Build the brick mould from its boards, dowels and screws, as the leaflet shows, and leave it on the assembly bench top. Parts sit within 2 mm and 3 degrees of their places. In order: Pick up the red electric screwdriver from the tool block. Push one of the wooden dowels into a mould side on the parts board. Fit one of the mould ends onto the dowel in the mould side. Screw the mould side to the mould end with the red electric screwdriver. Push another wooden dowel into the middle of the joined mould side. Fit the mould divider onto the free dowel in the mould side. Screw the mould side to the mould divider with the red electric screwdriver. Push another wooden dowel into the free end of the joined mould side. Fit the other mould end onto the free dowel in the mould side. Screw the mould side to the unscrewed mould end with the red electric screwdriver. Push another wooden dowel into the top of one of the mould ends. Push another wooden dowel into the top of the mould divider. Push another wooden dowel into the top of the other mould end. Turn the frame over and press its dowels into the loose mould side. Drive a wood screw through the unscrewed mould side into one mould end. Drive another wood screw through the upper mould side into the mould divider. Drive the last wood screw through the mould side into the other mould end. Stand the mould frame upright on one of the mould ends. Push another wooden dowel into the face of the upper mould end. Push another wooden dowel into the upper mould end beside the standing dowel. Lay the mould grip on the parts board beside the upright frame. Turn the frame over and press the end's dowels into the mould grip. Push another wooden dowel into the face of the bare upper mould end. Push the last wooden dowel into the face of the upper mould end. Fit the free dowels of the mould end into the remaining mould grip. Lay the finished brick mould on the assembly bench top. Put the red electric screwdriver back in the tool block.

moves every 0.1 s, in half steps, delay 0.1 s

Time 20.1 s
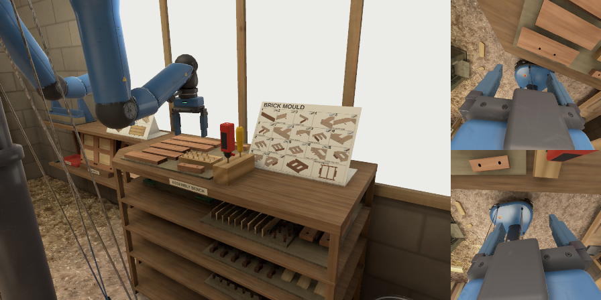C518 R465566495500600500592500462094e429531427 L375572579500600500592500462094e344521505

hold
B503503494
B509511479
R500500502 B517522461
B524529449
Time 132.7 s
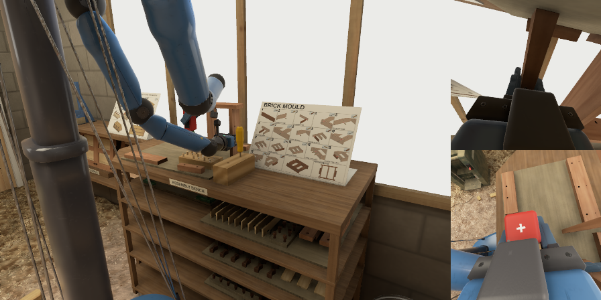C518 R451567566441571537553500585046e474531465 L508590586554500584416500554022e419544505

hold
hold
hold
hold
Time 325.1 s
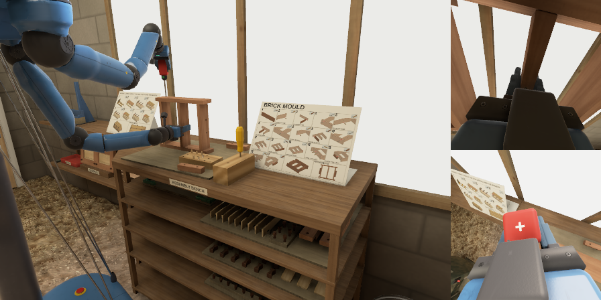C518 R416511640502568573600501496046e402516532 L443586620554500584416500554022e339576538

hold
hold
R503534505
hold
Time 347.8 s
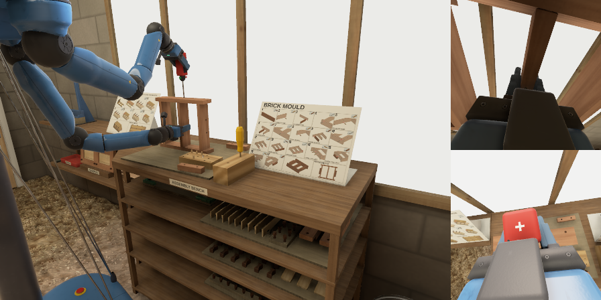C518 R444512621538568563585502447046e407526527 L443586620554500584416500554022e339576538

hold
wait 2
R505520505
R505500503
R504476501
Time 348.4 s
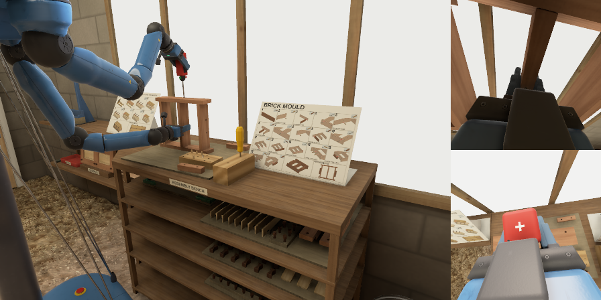C518 R445512621538569562584502446046e407524528 L443586620554500584416500554022e339576538

R500454490
R497460456
R497486421498500500500
R503514402
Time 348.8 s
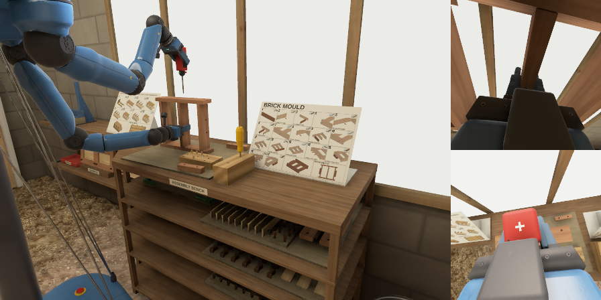C518 R445505615539570560583501445046e408525527 L443586620554500584416500554022e339576538

R512532398
R524554407
R536570420498500500500
R540580427
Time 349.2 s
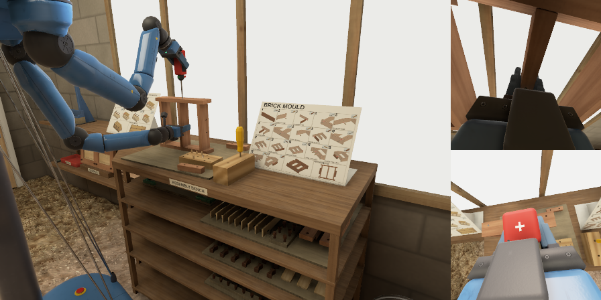C518 R448514595539570560583501445046e411542517 L443586620554500584416500554022e339576538

R542580429
R542580429
R540580431500498500500
R540580431
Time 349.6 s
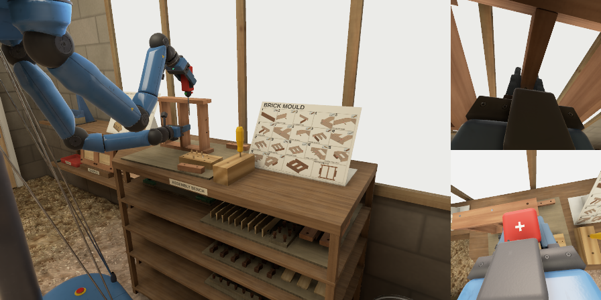C518 R458532579539570559584501445046e414557501 L443586620554500584416500554022e339576538

R540578431
R539578433498500498500
R538576437
R529566451
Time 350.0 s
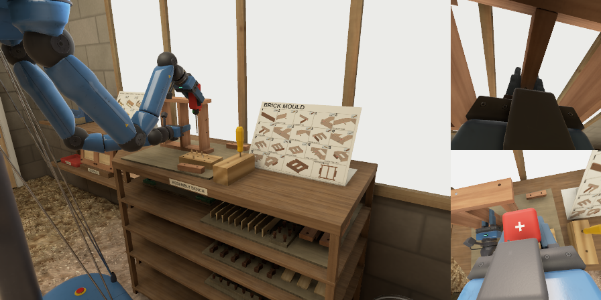C518 R467549564539570560584499446046e412569484 L443586620554500584416500554022e339576538

R517558469
R507554485
R501548494
R500528498
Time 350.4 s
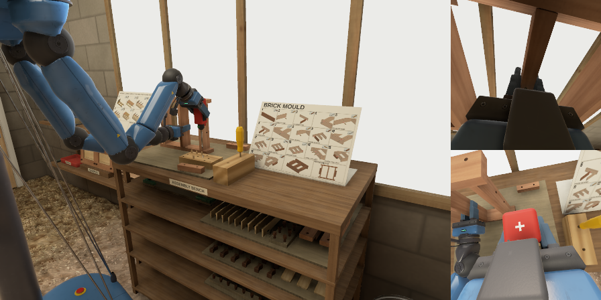C518 R470563558539570560584499446046e408573476 L443586620554500584416500554022e339576538

hold
hold
hold
hold
R500504502
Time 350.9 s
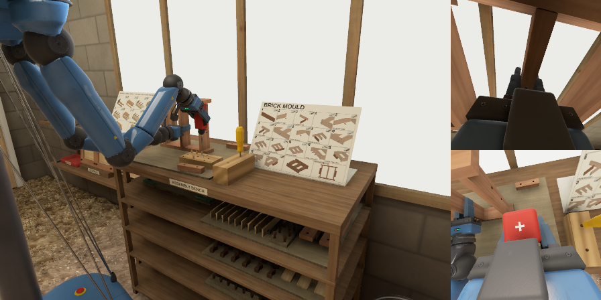C518 R470565558539570559584499446046e408574475 L443586620554500584416500554022e339576538

R499510504
R498512502
R498510500
R500510500
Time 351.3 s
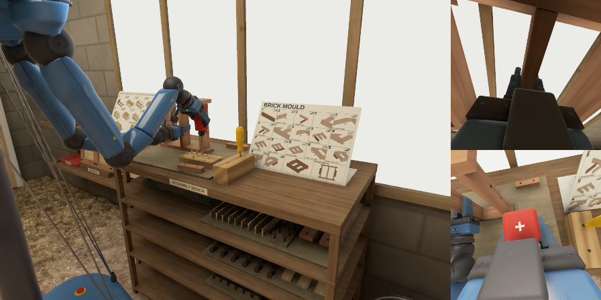C518 R470567559539570559584499446046e407574474 L443586620554500584416500554022e339576538

R500508500
hold
hold
R500502500
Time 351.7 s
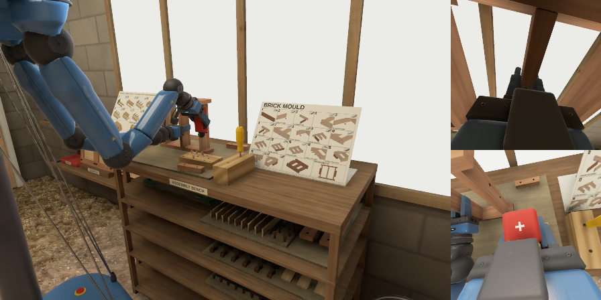C518 R470568559539570560584499446046e407574474 L443586620554500584416500554022e339576538

hold
hold
R500492500
R500482500
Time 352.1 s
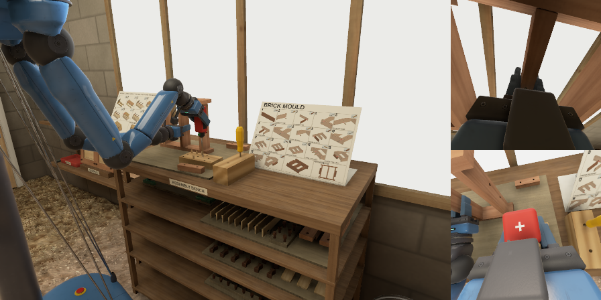C518 R470568559539570559584499446046e407574474 L443586620554500584416500554022e339576538

R502474502
R500474502
R498474500
R500472500
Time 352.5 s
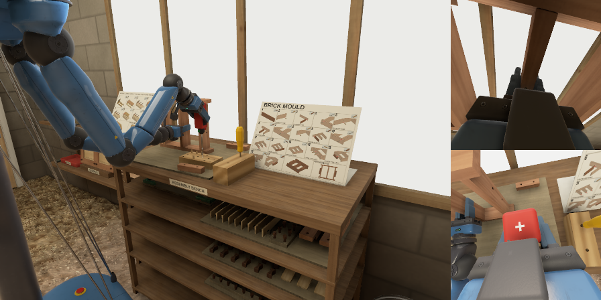C518 R470563559539570559584499446046e409573476 L443586620554500584416500554022e339576538

R502462502
R501452504
R505440515
R510430531
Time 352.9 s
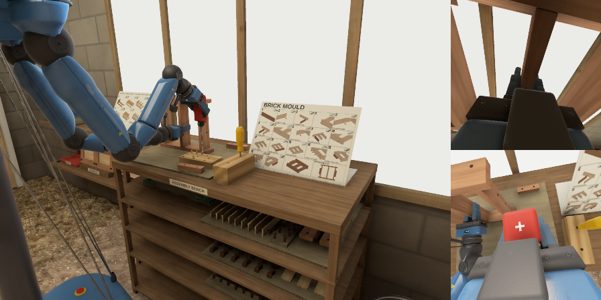C518 R471553560539570559584499446046e413569482 L443586620554500584416500554022e339576538

R513418544
R514410550502500500500
R515404552
R517404553
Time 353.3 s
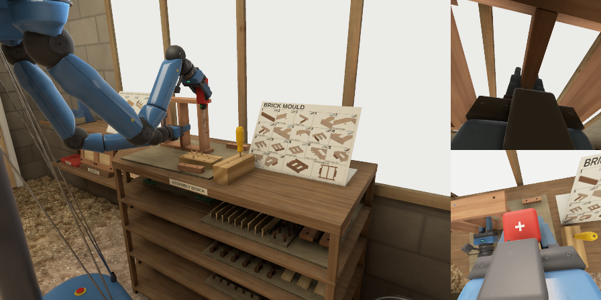C518 R474534571539570560584500446046e422556497 L443586620554500584416500554022e339576538

R517404553
R515404552
R516404550
R513404552502500500500
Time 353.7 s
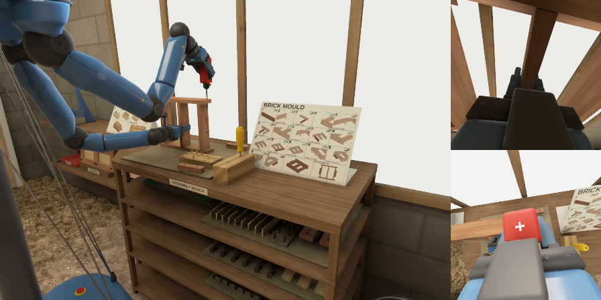C518 R478514582539570560584500445046e429538510 L443586620554500584416500554022e339576538

R505410561
R493420568502502500500
R478444573
R466472570502500500500
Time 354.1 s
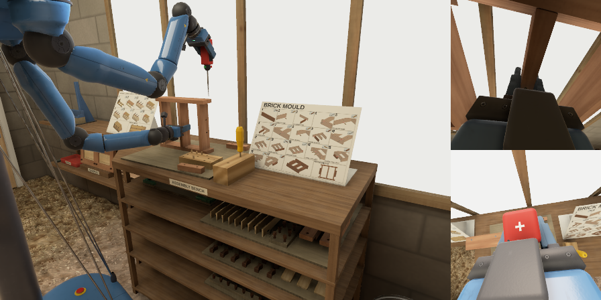C518 R476497597539570560583501445046e429520520 L443586620554500584416500554022e339576538

R473506549
R487530524
R496528507
hold
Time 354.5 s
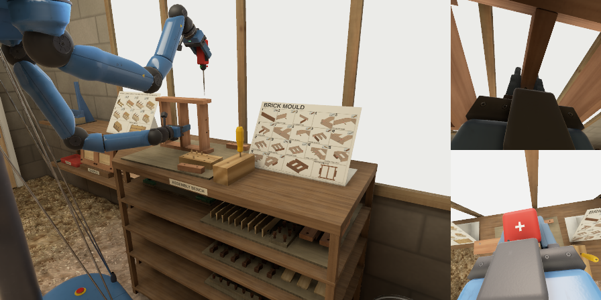C518 R473501604539570560583502445046e425520522 L443586620554500584416500554022e339576538

hold
hold
hold
hold
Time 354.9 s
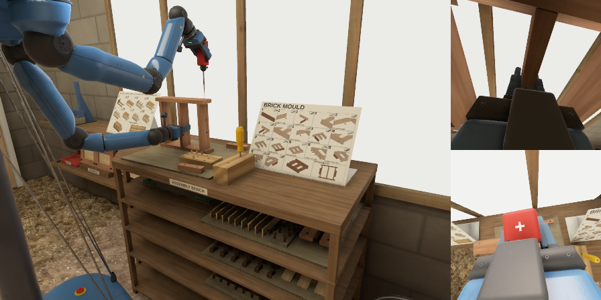C518 R472501604538570560583502445046e425520522 L443586620554500584416500554022e339576538

R496502499
R492504500
R494506501
R498506500
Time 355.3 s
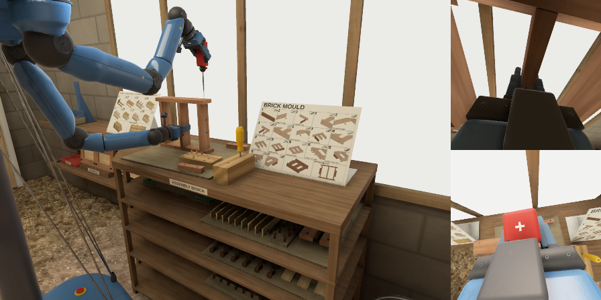C518 R472502604539570560583502445046e425521522 L443586620554500584416500554022e339576538

R500506500
R500506500
R498506500
R498506500
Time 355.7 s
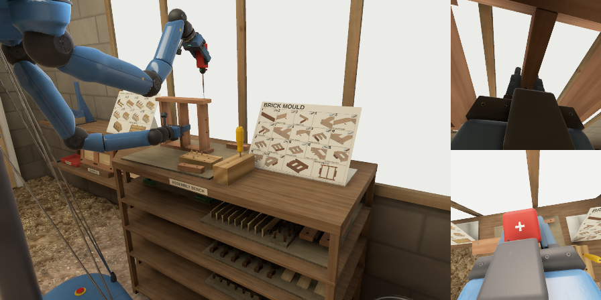C518 R472504604538570560583502445046e424523522 L443586620554500584416500554022e339576538

R500504500
hold
hold
hold
R498506500
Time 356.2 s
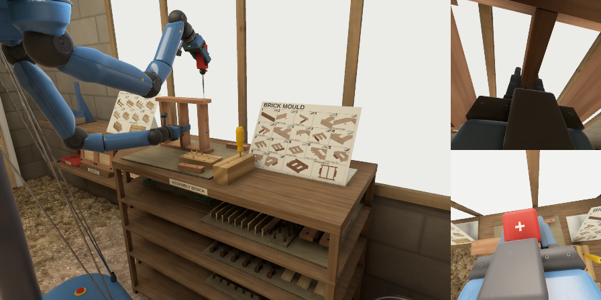C518 R472504604538570560583502445046e424523522 L443586620554500584416500554022e339576538

R498512500
R500518500
R500520500
R500522500
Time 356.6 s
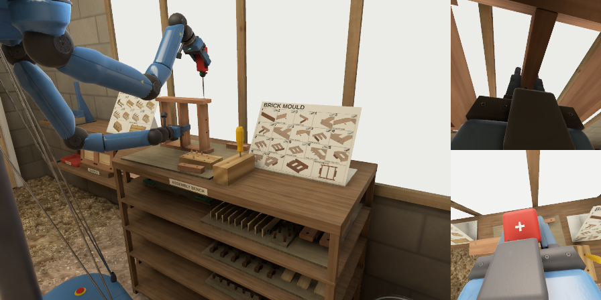C518 R472508604539570560583502445046e424526520 L443586620554500584416500554022e339576538

R500520500
R500524500
hold
hold
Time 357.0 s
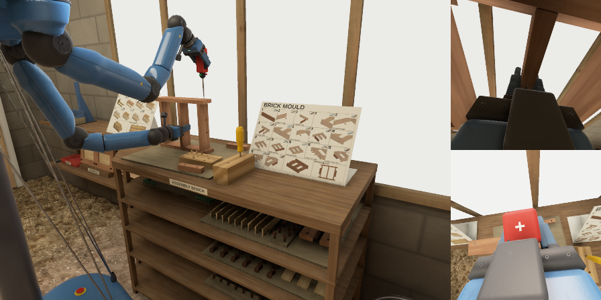C518 R471508603539568562584502445046e423528520 L443586620554500584416500554022e340576538

hold
R503526505
R503524505497502503500
R503524503
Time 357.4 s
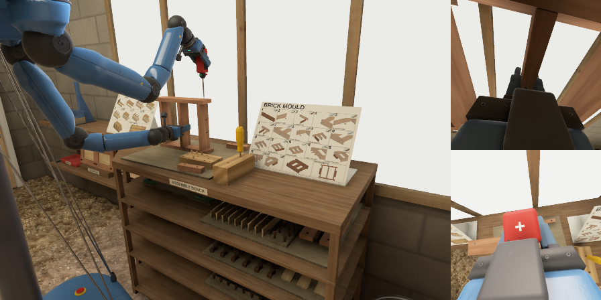C518 R471509603539569561583502445046e423528520 L443586620554500584416500554022e339576538

hold
R501524504
R501524504
R501524504
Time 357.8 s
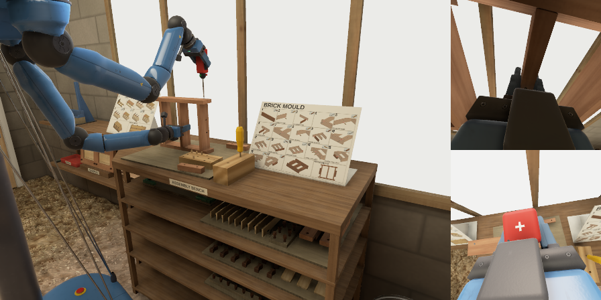C518 R471509603539569561583502445046e423528520 L443586620554500584416500554022e339576538

hold
hold
R501524504
hold
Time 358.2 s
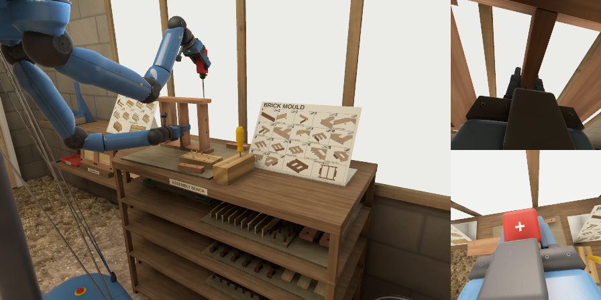C518 R471509603539569561583502445046e423528520 L443586620554500584416500554022e339576538

R501524504
hold
hold
R501524504
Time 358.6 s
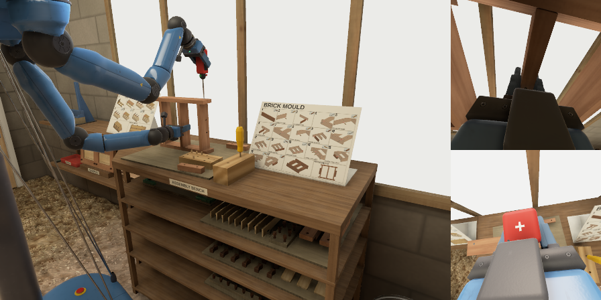C518 R471509603539569561584502445046e423528520 L443586620554500584416500554022e339576538

hold
R501524504
hold
R503524505
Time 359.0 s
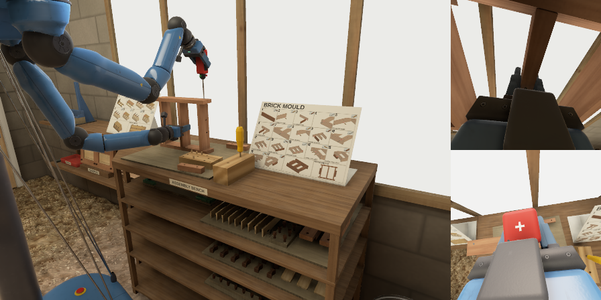C518 R471510603539569561584502445046e423528520 L443586620554500584416500554022e339576538

hold
R502524502
R502524502
hold
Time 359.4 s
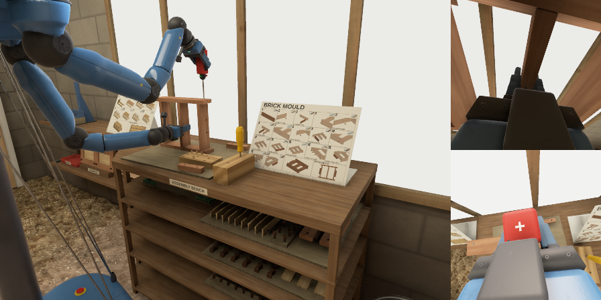C518 R471510603539568562584502445046e423529519 L443586620554500584416500554022e339576538

hold
hold
R501526504
R501530504
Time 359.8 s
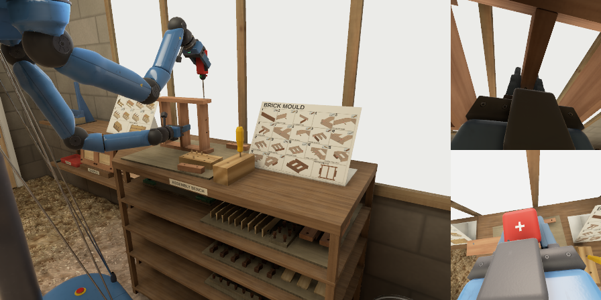C518 R471510603539569562584502445046e423529519 L443586620554500584416500554022e339576538

R501532504
R503534505
R503536505
hold
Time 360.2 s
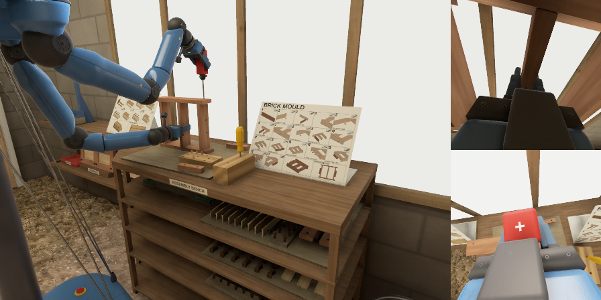C518 R471510603539568562584502445046e423529519 L443586620554500584416500554022e340576538

hold
hold
hold
R503534505
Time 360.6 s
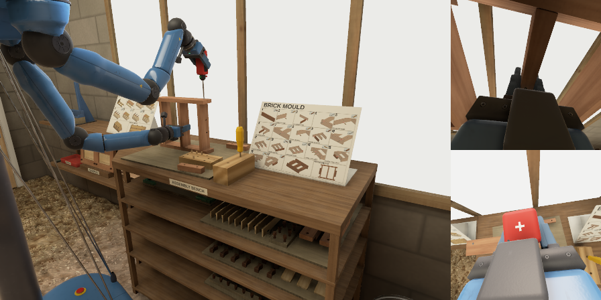C518 R471511603539568562584502445046e423530519 L443585620554500584416500554022e339576538

hold
R503534505
hold
hold
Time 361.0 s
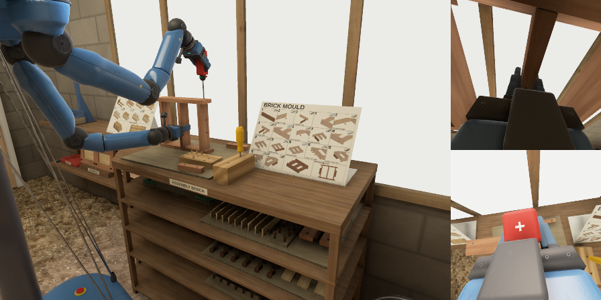C518 R471511603539568562584502446046e423530519 L443585620554500584416500554022e339576538

hold
R503532505
R503532505
R503532505
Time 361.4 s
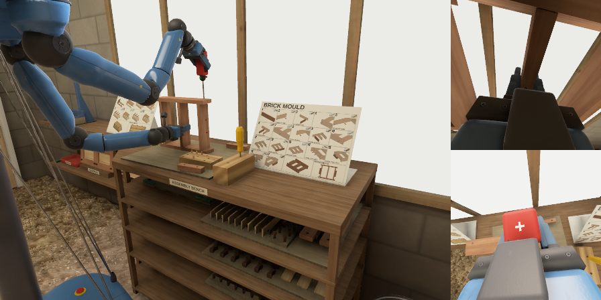C518 R471511603539568562584502446046e423530519 L443585620554500584416500554022e339576538

hold
R503532505
R503532505
hold
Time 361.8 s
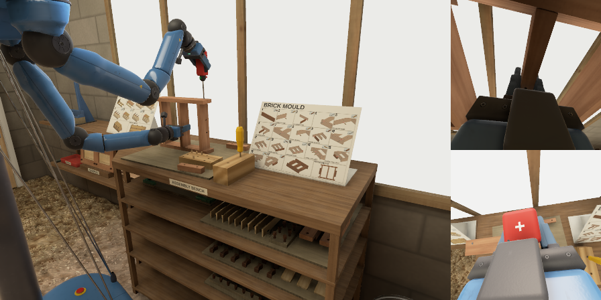C518 R471512603539568562584502446046e423530519 L443585620554500584416500554022e339576538

R503532505
hold
R503532505
hold
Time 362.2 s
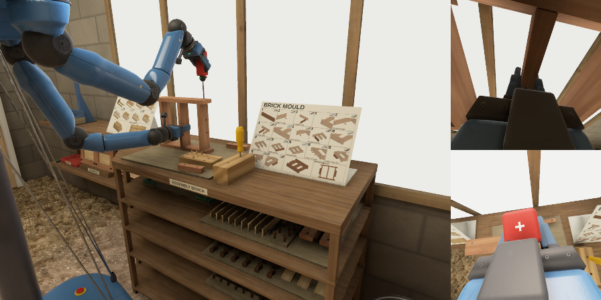C518 R471512603539568562584501446046e423530519 L443585620554500584416500554022e339576538

R505534505
hold
hold
hold
hold
